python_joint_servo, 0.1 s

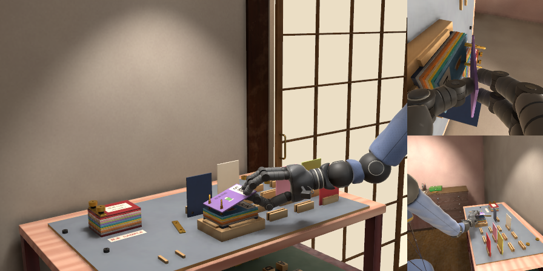R joints 57 116 -113 123 40 14 66, 484 -663 117, 96 24 -16, 12 16 98, 0, tips 0 -11 176, 15 9 178, -15 10 178. Torso joints 617. Base. Camera 377 673 552, 17 -97 -20, -99 -17 -2
arm.servo_j([1.003, 2.017, -1.977, 2.150, 0.702, 0.240, 1.159])
arm.gripper.move(0.000)
arm.move_thumb(0.000, -0.011, 0.176)
arm.move_index(0.015, 0.009, 0.178)
arm.move_middle(-0.015, 0.010, 0.178)
torso.move(0.617)
base.move(0.000, 0.000, 0.000)

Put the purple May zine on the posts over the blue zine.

arm.servo_j([1.004, 2.013, -1.979, 2.148, 0.705, 0.239, 1.157])
arm.move_thumb(0.000, 0.000, 0.171)
arm.move_index(0.015, 0.000, 0.174)
arm.move_middle(-0.015, 0.001, 0.174)
